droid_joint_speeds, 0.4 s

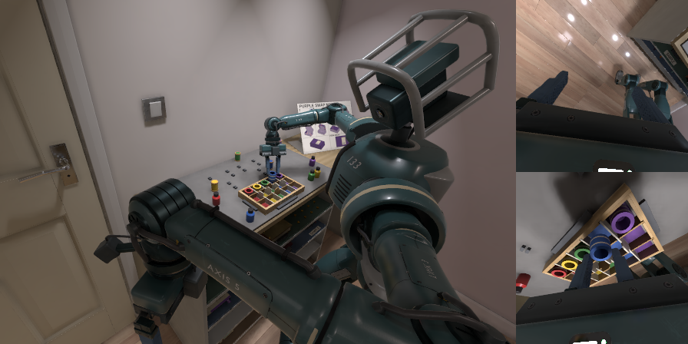R joints 89 73 -98 106 -72 82 -91, 380 -312 88, -18 29 -94, -85 -52 1, 34. L joints -8 108 17 103 109 -93 17, 375 450 246, 0 0 -100, 0 -100 0, 110. Torso joints 356. Base. Camera 221 643 650, 20 -84 -51, -96 -28 8

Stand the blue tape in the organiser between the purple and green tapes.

[-0.05, 0.00, -0.02, 0.00, -0.05, -0.07, -0.01, 1.00, 0.00, 0.00, 0.00, 0.00, 0.00, 0.00, 0.00, 0.00, 0.000, 0.000, 0.000, 0.000]
